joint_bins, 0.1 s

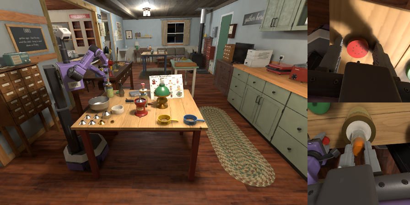R joints 135 -5 49 88 -14 -71 113, 455 54 257, 0 0 -100, -56 -83 0, 23. L joints 90 46 57 95 68 67 -98, 496 244 14, 1 0 -100, 78 -63 0, 60. Torso joints 764. Base. Camera -140 -1699 730, 54 72 -43, 79 -61 -2

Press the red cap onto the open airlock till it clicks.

128 128 128 128 128 128 128 55 128 128 128 128 128 128 128 83 128 128 128 128
